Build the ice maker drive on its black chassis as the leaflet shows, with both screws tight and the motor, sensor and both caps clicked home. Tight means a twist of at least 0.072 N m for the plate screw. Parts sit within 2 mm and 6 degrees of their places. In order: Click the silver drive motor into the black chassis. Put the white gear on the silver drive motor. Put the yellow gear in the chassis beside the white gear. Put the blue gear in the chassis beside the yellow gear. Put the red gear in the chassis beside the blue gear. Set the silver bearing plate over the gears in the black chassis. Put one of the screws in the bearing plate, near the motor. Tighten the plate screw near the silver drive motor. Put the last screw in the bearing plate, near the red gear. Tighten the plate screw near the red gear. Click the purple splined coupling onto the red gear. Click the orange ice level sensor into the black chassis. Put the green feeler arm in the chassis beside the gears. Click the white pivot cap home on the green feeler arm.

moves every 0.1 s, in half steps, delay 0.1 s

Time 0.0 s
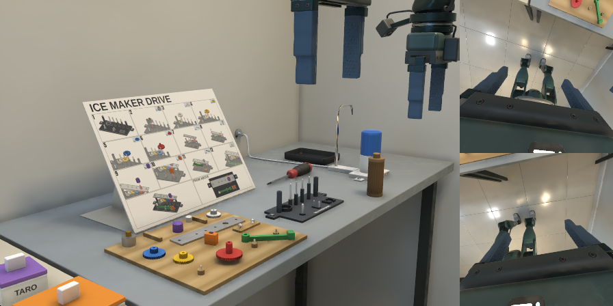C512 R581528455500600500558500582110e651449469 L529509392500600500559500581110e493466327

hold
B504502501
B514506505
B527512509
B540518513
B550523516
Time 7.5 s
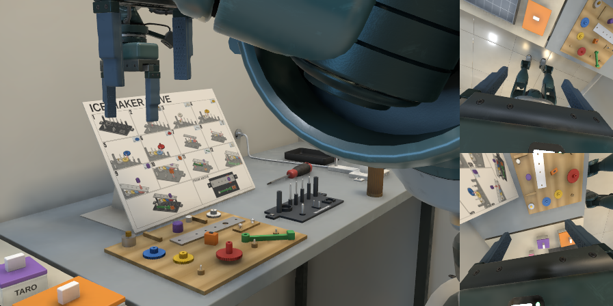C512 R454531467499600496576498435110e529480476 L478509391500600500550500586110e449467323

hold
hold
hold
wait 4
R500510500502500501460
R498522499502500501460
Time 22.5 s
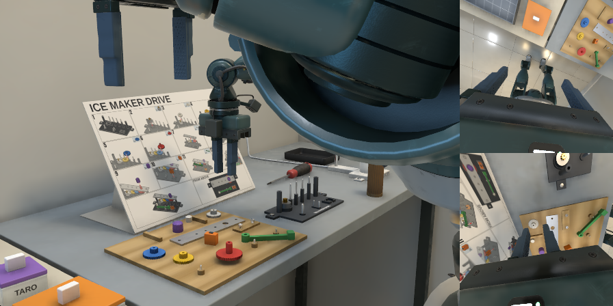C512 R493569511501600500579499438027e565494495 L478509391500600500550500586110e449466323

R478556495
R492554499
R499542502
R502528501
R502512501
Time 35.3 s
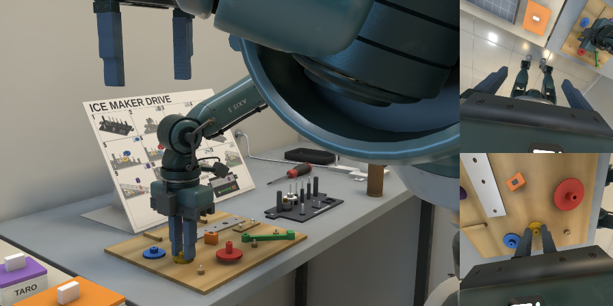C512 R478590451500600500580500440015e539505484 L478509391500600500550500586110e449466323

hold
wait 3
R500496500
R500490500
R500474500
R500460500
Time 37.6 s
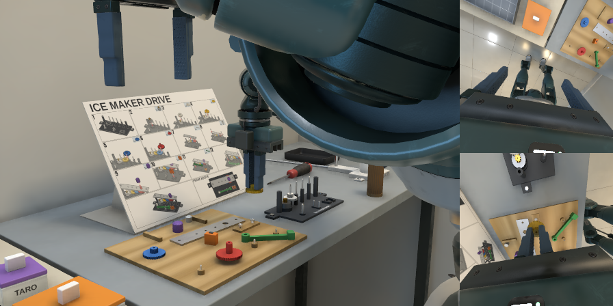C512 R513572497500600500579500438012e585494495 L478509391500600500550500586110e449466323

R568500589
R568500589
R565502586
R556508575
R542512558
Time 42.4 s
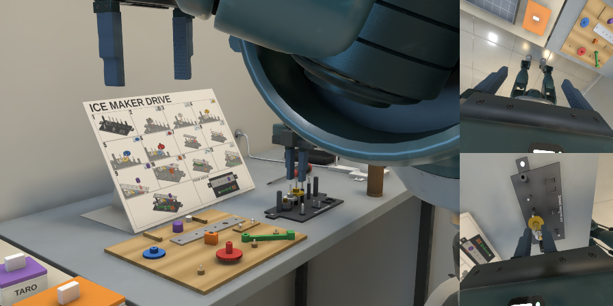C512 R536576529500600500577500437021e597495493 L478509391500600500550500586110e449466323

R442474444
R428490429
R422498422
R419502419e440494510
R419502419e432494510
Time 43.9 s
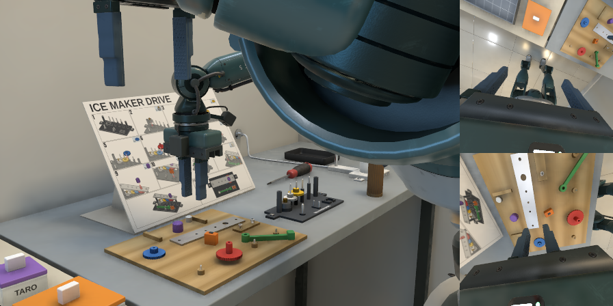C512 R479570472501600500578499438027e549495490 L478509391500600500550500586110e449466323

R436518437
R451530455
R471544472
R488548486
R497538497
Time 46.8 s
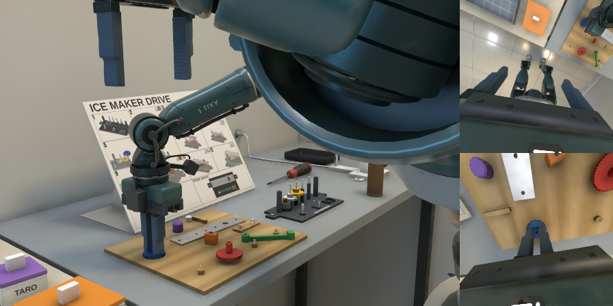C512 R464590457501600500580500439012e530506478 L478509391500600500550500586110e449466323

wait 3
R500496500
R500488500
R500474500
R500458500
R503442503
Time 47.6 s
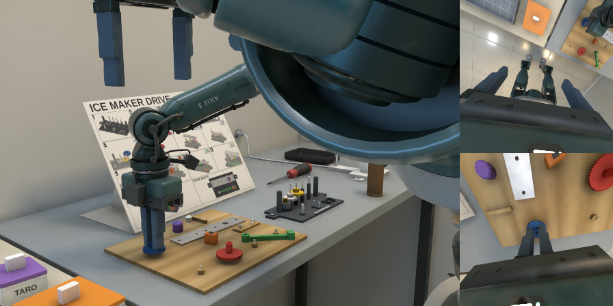C512 R464587457501600500579500439012e531505478 L478509391500600500550500586110e449466323

R510434507
R522440524
R538454539
R557474558
R570488571
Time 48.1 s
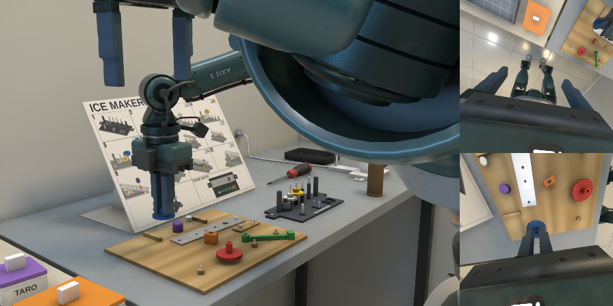C512 R472572465500600500579500439012e541496486 L478509391500600500550500586110e449466323

R578498578e582486539
R579500580500502500500
R579500580
R579500582
R579500580
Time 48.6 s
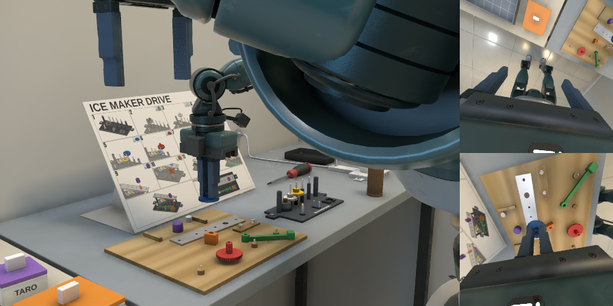C512 R490572483500600500579500439012e559494493 L478509391500600500550500586110e449467323

R581500581
R581500581
R581500581501502498500e573494502
R581500581
R579500580
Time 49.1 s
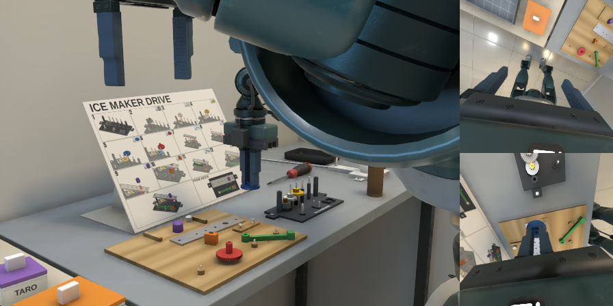C512 R511572504501600500578499438012e580494496 L478509391500600500550500586110e449467323

R579502580
R579500582500502500500
R579500580
R577502575
R563506564
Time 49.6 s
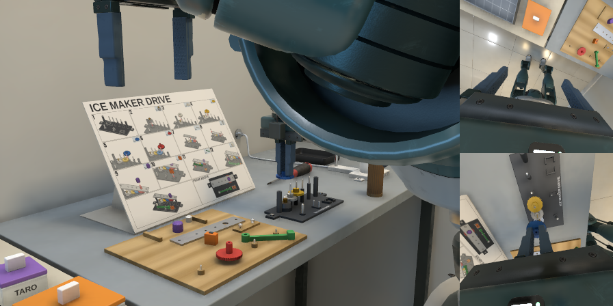C512 R531572525501600499578499437012e595495494 L478509391500600500550500586110e449466323

R551510552
R532512531
R517510518
R504506506
hold
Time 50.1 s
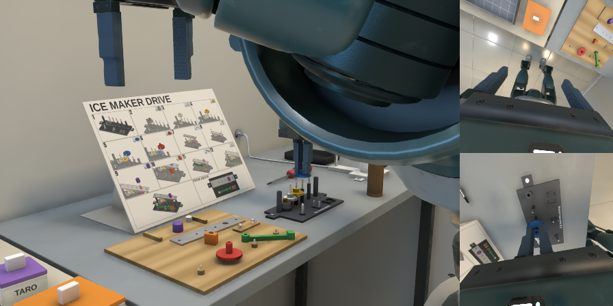C512 R541574535501600500578499437012e599496493 L478509391500600500550500586110e449466323

hold
R500500500
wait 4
R500504500
R500506500
R500510500
R500510500
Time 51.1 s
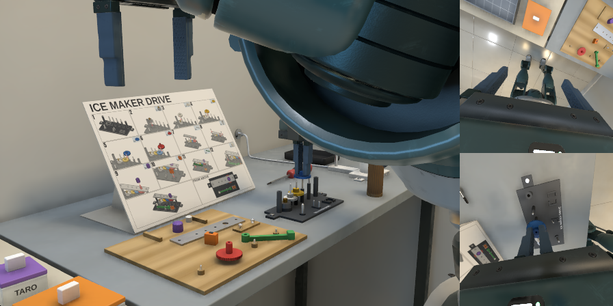C512 R541575535501600500578499437012e598496493 L478509391500600500550500586110e449466323

R500508500
R500506500
R500504500
hold
hold
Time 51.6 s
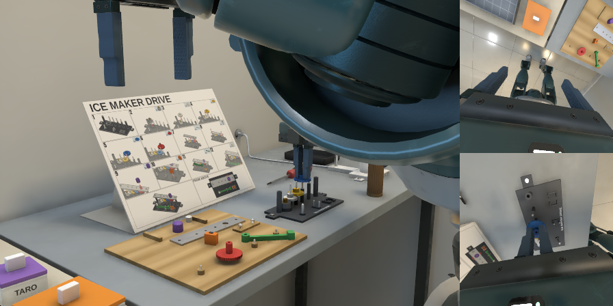C512 R541577535501600500578499437012e598496493 L478509391500600500550500586110e449466323

R500508500
R500516500
R500524500
R500524500
R500518500
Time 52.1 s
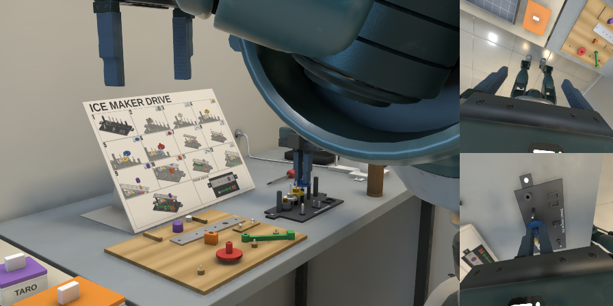C512 R541581535501600500578499437012e597497493 L478509391500600500550500586110e449466323

R500510500
hold
hold
R500502500500500500510
R500502500500500500509
hold
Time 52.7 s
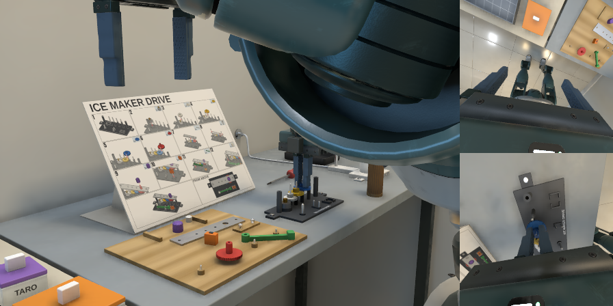C512 R541582535501600500578499437012e596498493 L478509391500600500550500586110e449466323

hold
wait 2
R500494500
R500488500
R498472499
R497456497
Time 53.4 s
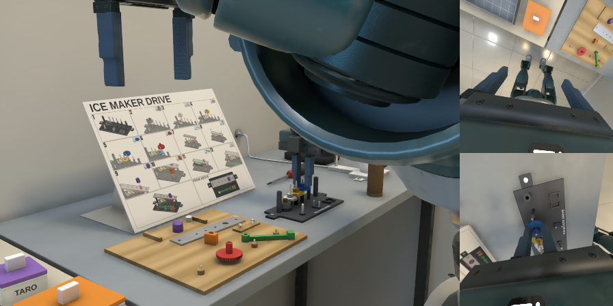C512 R541581535501600500578499437021e596497493 L478509391500600500550500586110e449466323

R492448485
R485452468500500500504
R472464445
R463480427
R455492412e497492503
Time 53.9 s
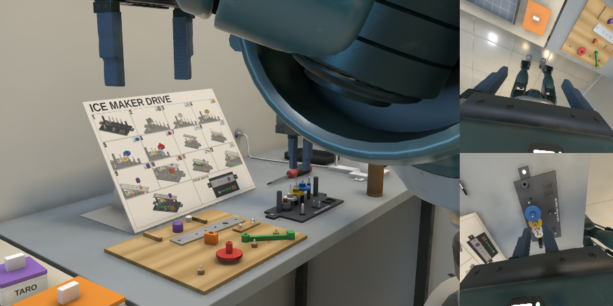C512 R538570528501600500578500437025e600495492 L478509391500600500550500586110e449466323

R450498406e486494506
R449502404e479496508
R450504402e474500508
R450502402e463498511
R449502404e455496509
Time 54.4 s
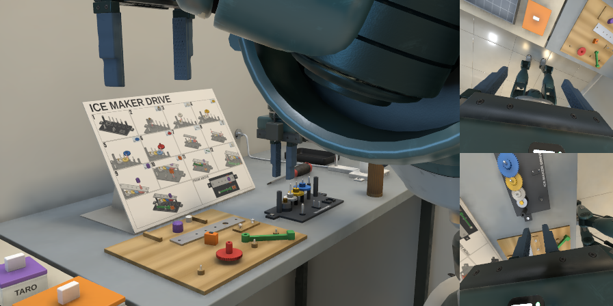C512 R525569504501600500578500437025e597494493 L478509391500600500550500586110e449466323

R449502404
R448502401
R450502402
R450502402
R450502402500498500500e420498501
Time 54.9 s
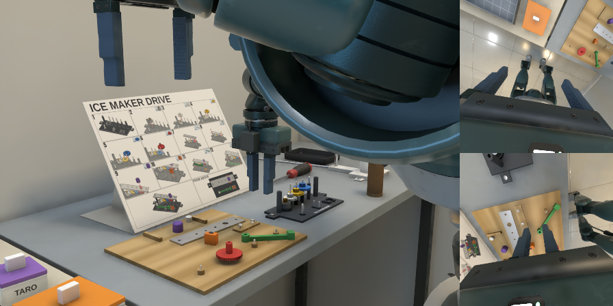C512 R512570479500600500578500437025e583494496 L478509391500600500550500586110e449466323

R450504406e415496496
R454510414
R463518425
R473526447
R482532465
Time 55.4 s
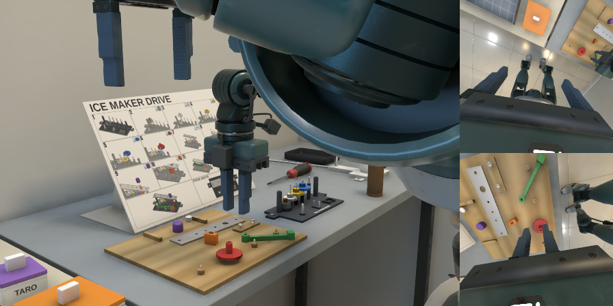C512 R501572456501600501578500438025e562495494 L478509391500600500550500586110e449466323

R492530485
R497524495
hold
hold
hold
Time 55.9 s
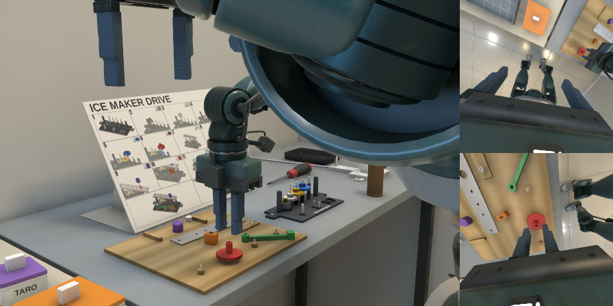C512 R498578451500600500578500438025e556498492 L478509391500600500550500586110e449466323

R500500500
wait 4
R500506500
R500514500
R500526500499498502500
R500532500
R500532500
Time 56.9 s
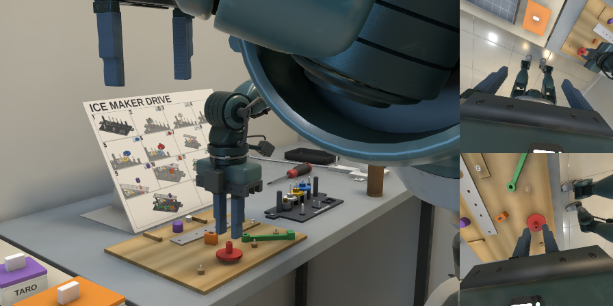C512 R498582451500600500579500438025e556501492 L478509391500600500550500586110e449466323

R500528500
R500520500
R500510500
R500504500
hold
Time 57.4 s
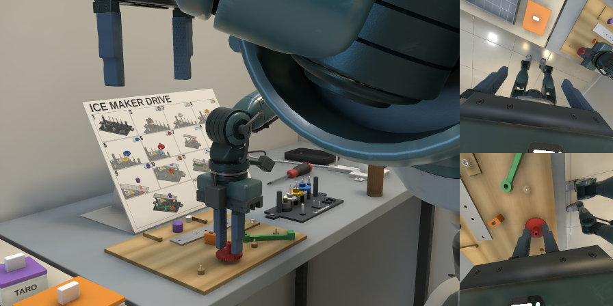C512 R498587451499600500579500439025e555503492 L478509391500600500550500586110e449466323

hold
R499500502500500500475
hold
hold
hold
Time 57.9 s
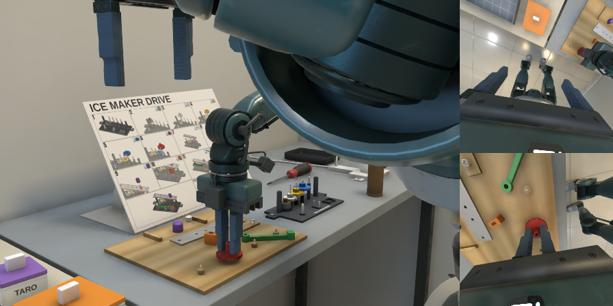C512 R498587451500600500579500439012e555503492 L478509391500600500550500586110e449466323

hold
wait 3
R501496498
R501488498
R500474500
R499460502
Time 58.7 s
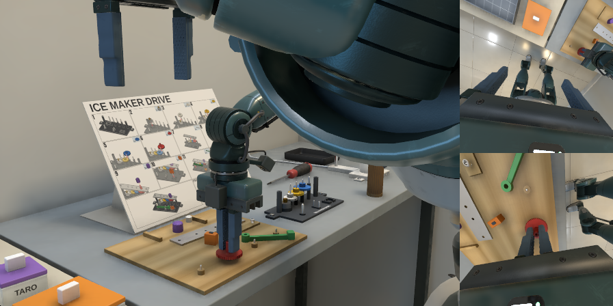C512 R498586451499600500579500439011e555502492 L478509391500600500550500586110e449466323

R504446508
R509438518e526462510
R521448538
R532464558
R544480579
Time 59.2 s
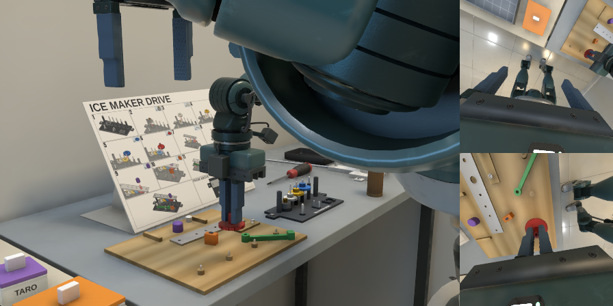C512 R500574455499600500579501439011e561496494 L478509391500600500550500586110e449467323

R552492594
R555500602
R555502604e580494499
R554500601501502498500
R554500601
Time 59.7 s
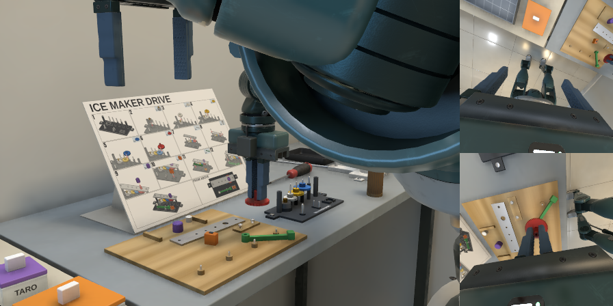C512 R513571479500600500579500439011e584494495 L478509391500600500550500586110e449467323

R556502600
R555500602
R555500602
R554500601
R554500599502502501500
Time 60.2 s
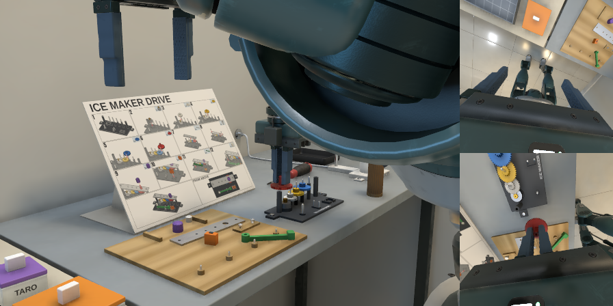C512 R527571505500600499578500438011e598495493 L478509391500600500550500586110e449466323

R554500599
R552500599
R552502594
R543506581
R532510563
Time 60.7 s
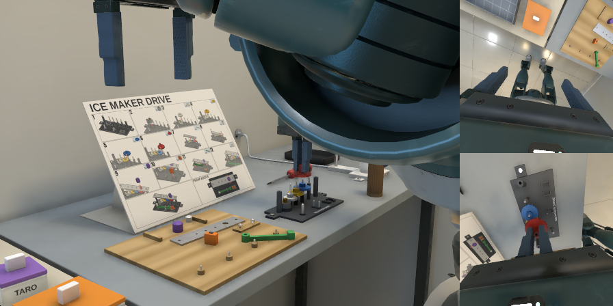C512 R541571531500600500578500437011e602495492 L478509391500600500550500586110e449466323

R521512540
R512510521
R504506508
hold
R500502500
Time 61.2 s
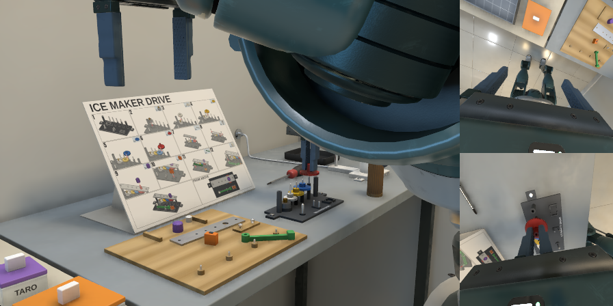C512 R546574541500600500578500437011e599496493 L478509391500600500550500586110e449466323

hold
R500500500
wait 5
R500502500
R500506500
R500510500
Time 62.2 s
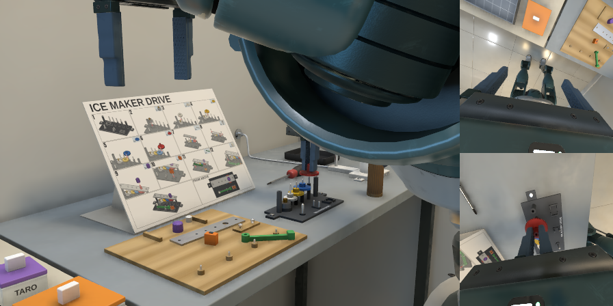C512 R546574541500600500578500437011e599496493 L478509391500600500550500586110e449466323

R500510500
R500508500e495496503
R500506500e494494504
hold
hold
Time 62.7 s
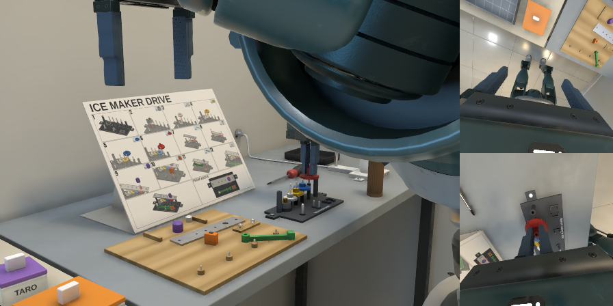C512 R546576541500600500578500437011e598496493 L478509391500600500550500586110e448466323

hold
hold
R500506500
R500512500
R500518500
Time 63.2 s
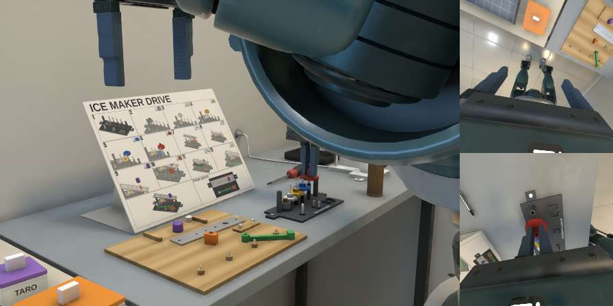C512 R546577541500600500578500437011e598496493 L478509391500600500550500586110e449466323

R500518500
R500512500
R500506500
hold
R500504500
hold
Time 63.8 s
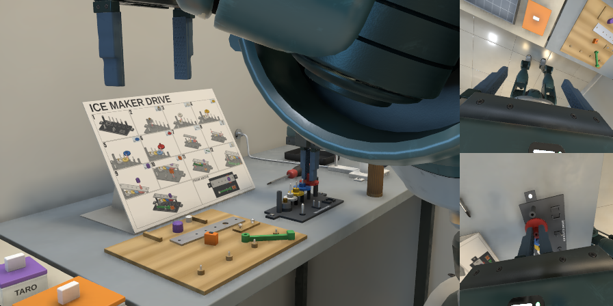C512 R546580541500600500578500437011e597496493 L478509391500600500550500586110e449466323

hold
R500504500500500500510
R500504500500500500507
hold
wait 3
R500494500
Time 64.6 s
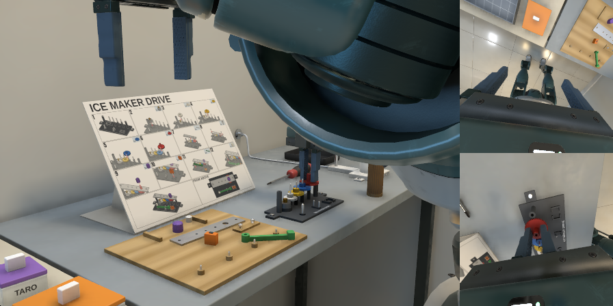C512 R546580540500600500578500437018e597497493 L478509391500600500550500586110e449466323

R500486500
R498470499
R495456496
R484450484498502499500
R470452469498502499531
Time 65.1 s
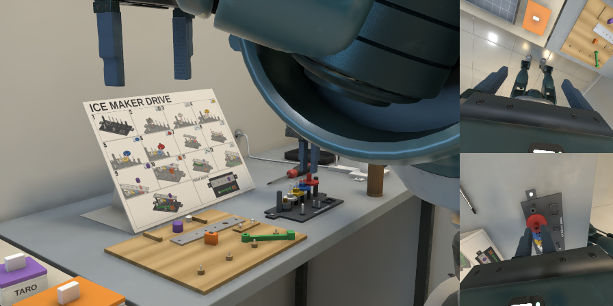C512 R545573540500600500578500437018e599495493 L478509391500600500550500586110e449466323

R448466452
R434484439500502500500
R422496429
R418500423500502500500
R416502421500502500500e451492509 Le500500500
